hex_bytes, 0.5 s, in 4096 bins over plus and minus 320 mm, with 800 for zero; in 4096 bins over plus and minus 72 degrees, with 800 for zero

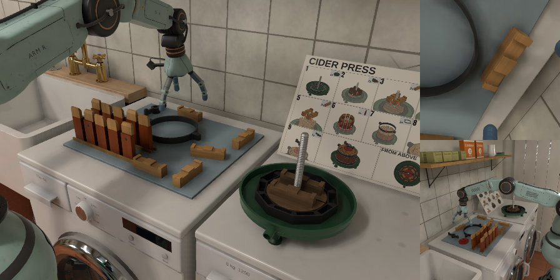R -85 427 1127, 11 99 13, 63 -17 75, 142, tips 0 -96 139, 65 38 147, -64 37 147. Base. Camera 523, 1 46 89, 100 -1 0

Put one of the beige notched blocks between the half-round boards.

8177FC85D7F57FC7F70008007F17F6800800800800800800800800800
